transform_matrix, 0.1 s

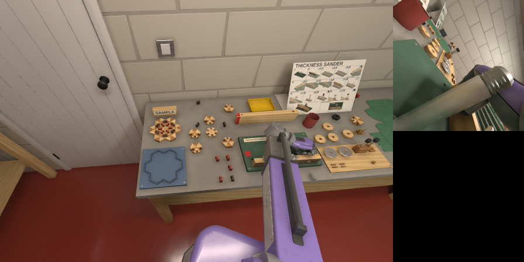R 630 -168 47, -19 -53 -83, 33 -83 46, 6, tips 15 30 122, 16 64 122, 6 37 86, -9 31 79, -18 32 70. Base. Camera 26 196 831, 57 20 -80, 33 -94 0
matrix: 0.926 0.326 -0.189 0.630 0.184 -0.828 -0.529 -0.168 -0.329 0.456 -0.827 0.047; gripper: 0.006; thumb: 0.015 0.030 0.122; index: 0.016 0.064 0.122; middle: 0.006 0.037 0.086; ring: -0.009 0.031 0.079; little: -0.018 0.032 0.070
base: 0.000 0.000 0.000

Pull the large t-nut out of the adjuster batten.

matrix: 0.926 0.326 -0.189 0.631 0.184 -0.829 -0.528 -0.167 -0.329 0.455 -0.828 0.047; gripper: 0.003; thumb: 0.015 0.034 0.122; index: 0.015 0.069 0.122; middle: 0.006 0.036 0.086; ring: -0.009 0.031 0.078; little: -0.018 0.032 0.071
